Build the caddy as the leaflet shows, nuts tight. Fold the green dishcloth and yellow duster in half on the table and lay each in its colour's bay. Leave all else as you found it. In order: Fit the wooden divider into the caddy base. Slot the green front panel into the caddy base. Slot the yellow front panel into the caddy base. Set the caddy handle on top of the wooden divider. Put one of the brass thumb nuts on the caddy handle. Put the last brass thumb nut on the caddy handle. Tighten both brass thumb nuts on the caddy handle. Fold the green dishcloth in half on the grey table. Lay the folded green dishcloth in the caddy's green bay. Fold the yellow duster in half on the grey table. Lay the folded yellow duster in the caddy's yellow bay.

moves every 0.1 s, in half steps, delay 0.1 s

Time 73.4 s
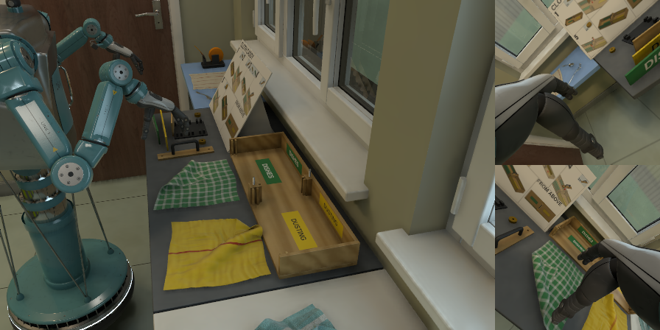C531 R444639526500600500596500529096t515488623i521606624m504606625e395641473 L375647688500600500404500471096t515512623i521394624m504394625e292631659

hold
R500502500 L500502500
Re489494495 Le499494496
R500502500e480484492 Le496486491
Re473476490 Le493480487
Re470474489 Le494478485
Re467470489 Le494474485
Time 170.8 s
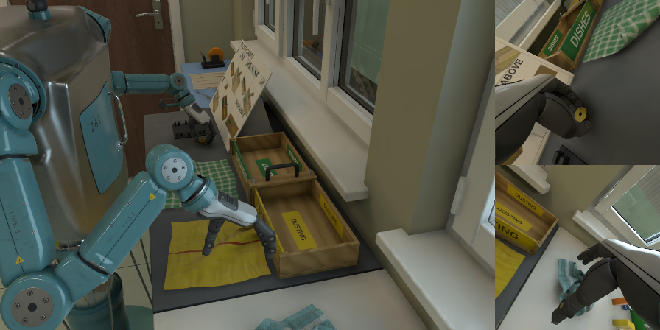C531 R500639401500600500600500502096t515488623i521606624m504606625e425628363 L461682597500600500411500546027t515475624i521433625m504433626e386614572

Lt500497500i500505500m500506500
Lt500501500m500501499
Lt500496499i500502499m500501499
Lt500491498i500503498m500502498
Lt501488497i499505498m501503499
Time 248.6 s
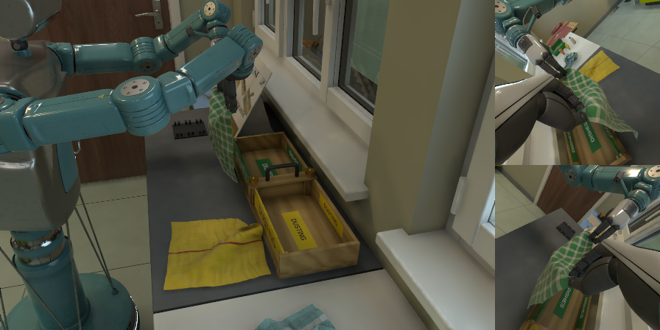C531 R494616515500600500478501597000t515542623i520555625m504554625e453584444 L484616556500600500477500597000t516458622i521444624m504446624e422601592

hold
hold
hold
R499516498 L500518500
R496530498e500510486 L502536499
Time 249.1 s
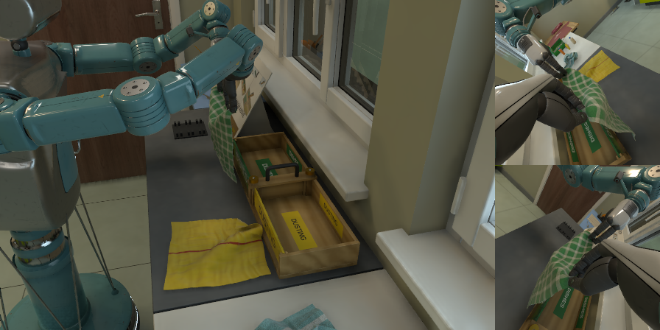C531 R494616515500600500478501597000t515542623i520555625m504554625e453584444 L484616556500600500477500597000t516458622i521444624m504446624e422601592

R493542497 L503548500
R490544497 L500550500
R488548497 L494552499
R483546497 L489552498e487536517
R471546494 L477550495
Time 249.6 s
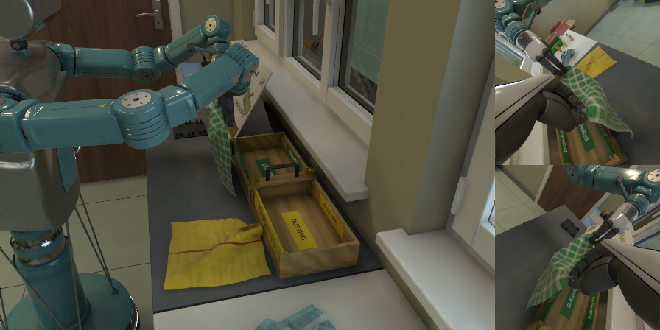C531 R492627514500600499478501597000t515542623i520555625m504554625e454589440 L484629556500600500477500597000t516458622i521444624m504446624e420609593

R459546490 L463548492
R452544488e491518450 L453544489
R446544487e491516453 L446540487
R445542488e489516457 L443540486
R445542488e488518459 L443538486
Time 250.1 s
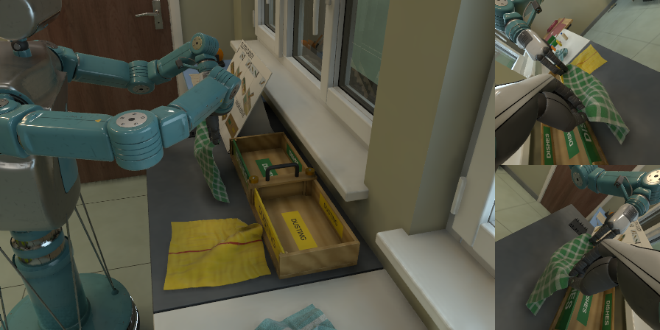C531 R480639511501600499478501597000t515542623i520555625m504554625e452594429 L473640553501600500477500597000t516458622i521444624m504446624e413622600

R446542487e488518462 L442540488
R446542487e487516465 L445540488
R445540488e487514468 L445538488
R443542486e487518472 L443538486
R445542485501500502500e487516472 L443540486
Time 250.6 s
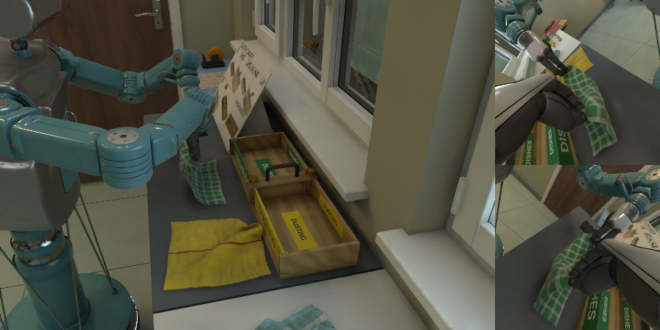C531 R465650508501600500478501597000t515542623i520555625m504554625e449599419 L458651550501600500477500597000t516458622i521444624m504446624e402633605

R446542487 L445538488
R454534491 L453532489
R465526493 L464524491
R479516495 L480516497
hold
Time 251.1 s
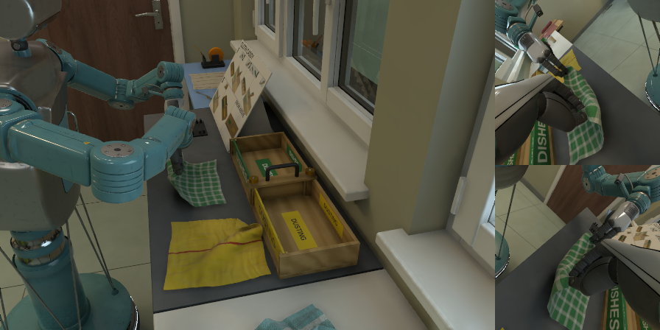C531 R453659505500600500478500597000t515542623i520555625m504554625e446603413 L446659547500600500477500597000t516458622i521444624m504446624e392641608

L500500500
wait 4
R502500499
hold
R502500499
hold
hold
R517506503 L517506503501502502500
R535514507500502500500 L533514506501504502500
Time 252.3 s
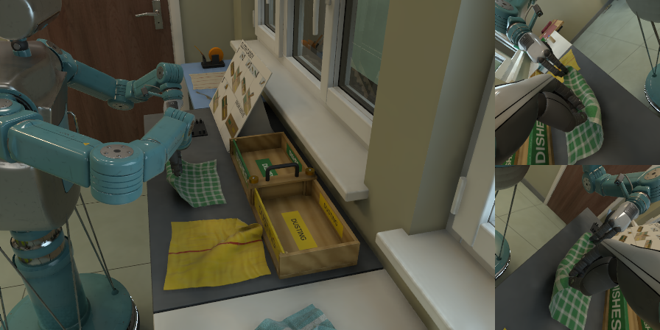C531 R453659505500600500478500597000t515542623i520555625m504554625e446603413 L446659547500600500477500597000t516458622i521444624m504446624e391641609

R551522510500506500500 L554522510500506500500
R561528513500508500500 L565528512500506500500
R565532512499506498500 L568532513500506500500
R563534512499504498500e511514536 L565534512
R560534511e510514535 L560536511
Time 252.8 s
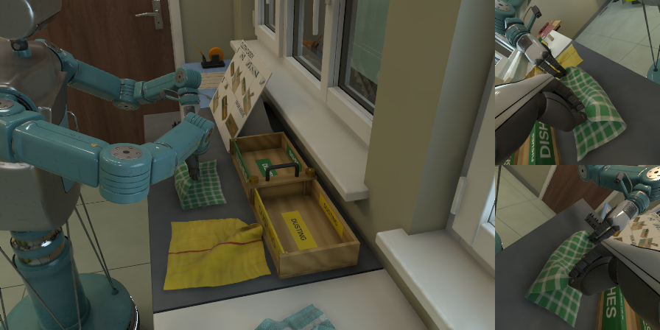C531 R467665507500600500482500598000t515542623i520555625m504554625e448607419 L459665549499600500482500598000t516458622i521444624m504446624e399639603

R554536510e508520536 L553536509
R545538507e505524531 L545536507
R535536504e501520526 L535534507
R524534503 L523534505
R517532503 L517532503
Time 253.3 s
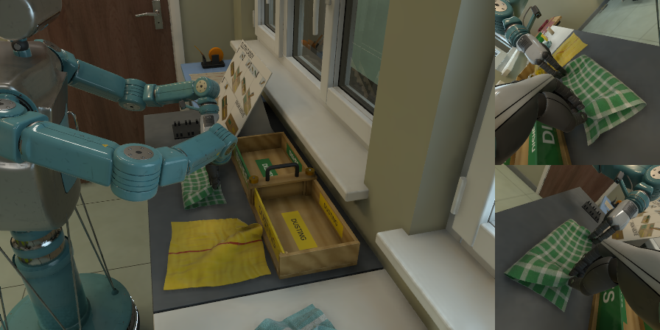C531 R480675510500600499483500598000t515542623i520555625m504554625e450612428 L472675552499600500483500598000t516458622i521444624m504446624e405637597

R511530502 L511530502
R508526501502502499500 L508526501499502498500
R506518498506502501500t501507498i500493498m500498499 L503518505495502496500t500493498i500507498m500501500
R503510493511500502500t501499500i501499499m500502500 L500510507489500498500t500494498i500506498
R503504490514500502500t500492501i501504500m500505500 L500504510486498498500t500497499i500504499m500499500
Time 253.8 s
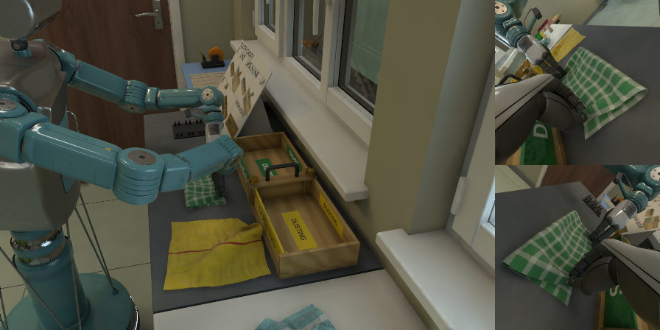C531 R483682510500600501483499599000t515542623i520555625m504554625e449617431 L475682552500600498484502599000t516458622i521444625m504446624e406638594

R502504489514500502500t500493501i500503500 L498504511486500498500t499503501i500499500m500496501
R503502490511500502500t500489502i500507501m500507501 L498504511492500499500t499510502i500494501m500492501
R501502492t500494501i500504501m500504501 L499500508494500499500t499508502i500496501m500495501
R501502492503500500500t500490501i500506500m500506500 L497500507t499514501i500492500m500493500
R501502492t500492501i500501500m500501500 L499502508t500510501i500498500m500499500
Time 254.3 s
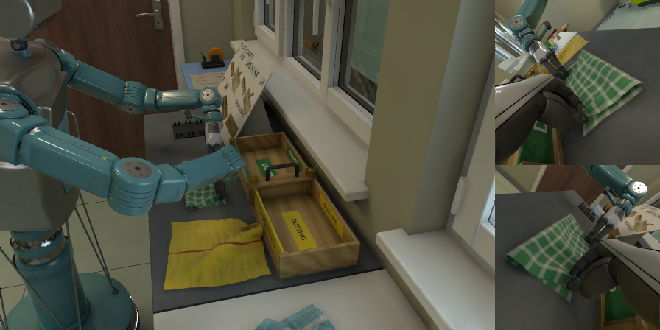C531 R483682508498599512483488598011t515536624i521561626m504561625e447620427 L475682554502599489483512598007t515462623i521440626m504440625e404639595

R501502492t500486501i500505500m500505500 L500502507t500516501i500494500m500494500
R501502492t500489501i500502500m500502500 L500502507t500512501i500498500m500498500
R500502493t500484501i500506500m500506500 L499502508t500517501i500493500m500493500
R500502490t500488501i500502500m500502500 L498502511t500514501i500497500m500497500
R500502490t500484500i500507500m500506500 L498502511t500519501i500493500m500493500
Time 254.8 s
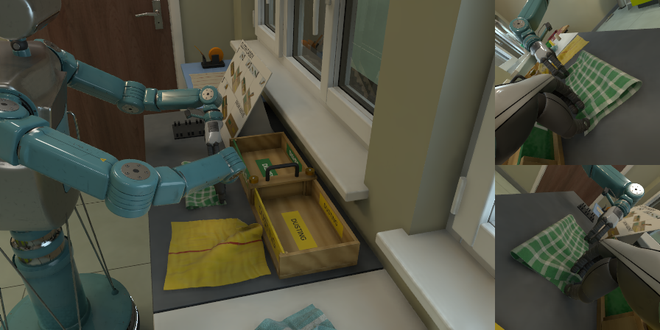C531 R484682507498599512483487598025t515527624i521566626m504567625e446620426 L475682556502599488483512598023t515472623i521434625m504434625e404639596

R501500492t500489500i500505500 L499500508t500516501i500496500
R499486496498502501500t500491500 L498486504500496500500t500514501
R497468500497508500500t500496500i500501500m500501500 L497470502501492502500m500499500
R486462505494524499500t500504500e501460467 L489462495504476502500t500498500
R478468504493542500500t500508500 L481466487507460503500t500490500
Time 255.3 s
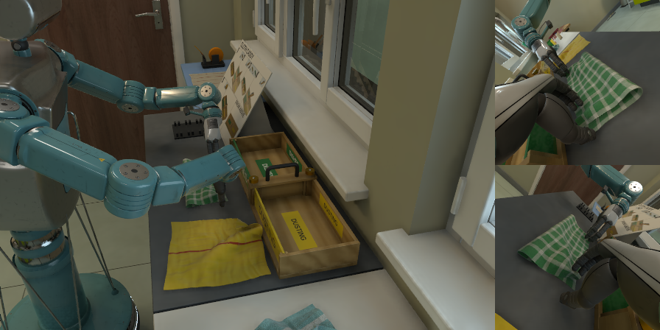C531 R483679505498599511486489598045t515513624i521573626m504572625e446618423 L474679557502599489481511597048t515490625i521428626m504427625e403639598

R471474504493552500500 L474474484507450503500t500489500
R469478505491554501500t500505500 L474478484507446503500
R466484507492556503500e496486483 L474484484505442504500t500496500
R467490506493562505500e490518490 L472490485503438505500
R471496504495568503500e490532497 L471496484503434505500
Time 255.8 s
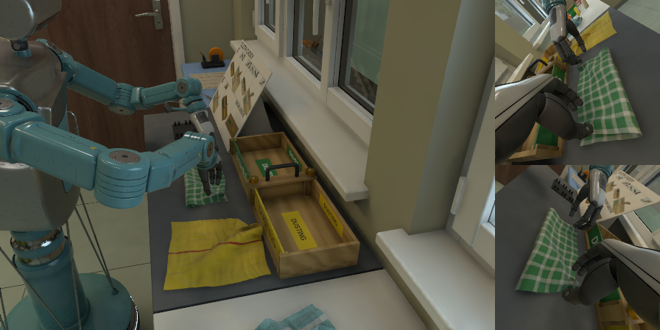C531 R476672506501600503529497596037t515521624i521573626m504572625e446608415 L468672554503600497440505580037t515480625i521428626m504427625e392644604

R472498505497570502500 L471500487503430505500
R472502505498572501500 L471502487502430503500
R472504503500572500500 L472506488500430503500
R471506501500570500500 L473508487500430503500
R472510503500568500500e507534551 L475510489501432502500
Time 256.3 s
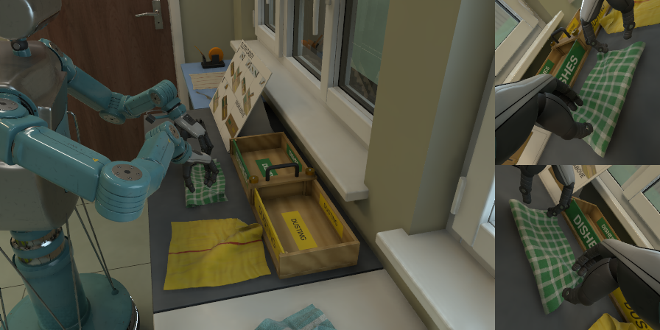C531 R468672507500600500580500560037t515521624i521573626m504572625e445617418 L460672551500600499405501531037t515479625i521428626m504427625e385652600

R475510503500560500500 L479510491500440500500
R481508501498544501500 L484508494500456500500
R487506499498528501500 L489506495500472500500
hold
R500502500500504500500
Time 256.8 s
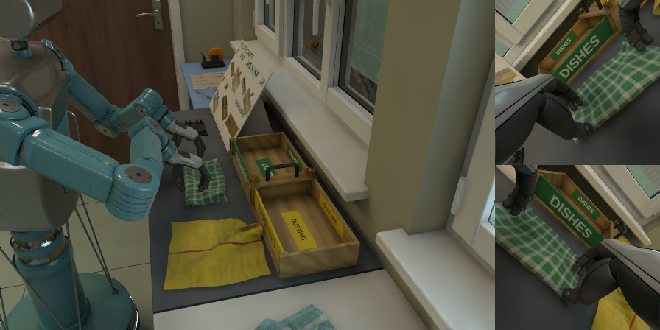C531 R462674507500600500598500518037t515521624i521573626m504572625e446625429 L455674549500600499401500484037t515479625i521428626m504427625e383658590

L500500500503500500500
R500500500
L500500500500500500500
R500502500 L501502502
R499516506 L500514507
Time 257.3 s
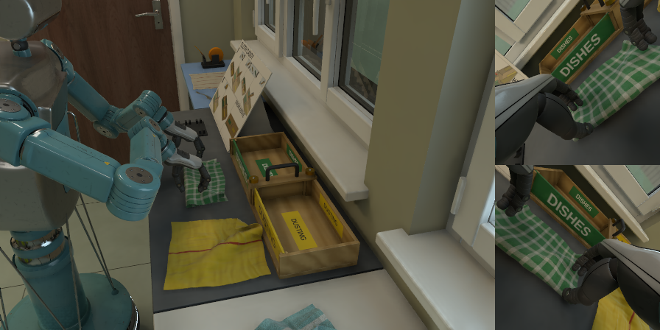C531 R462674507500600500599500517037t515521624i521573626m504572625e446625429 L455674548500600500401500483037t515479625i521428626m504427625e383659589

R499532508 L500530510
R499534508 L499534508
R499528506 L499528506
R498524501 L501524502
R500522500t500501500i500497500m500498500 L501522502t500498500i500503500m500502500
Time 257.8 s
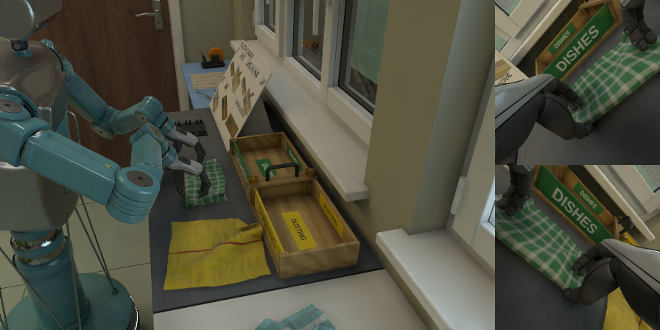C531 R462681509500600500599500517037t515521624i521573626m504572625e444628431 L455680550500600500401500483037t515479625i521428626m504427625e379660591

R503514500t500502500m500499500 L503514500t500496499m500501500
R503510500t500508499i500494499m500498500e502496503 L503508500t500490498i500506499m500502500
R506510501t501514497i500490498m500496499 L506508501t501485497i500510498m500504499
R506508501t501515497i500490498m500495499 L506508501t501486497i500510498m500504499
R503508500t501511497i500491498m500496499 L503508500t501490497i500509498m500504499
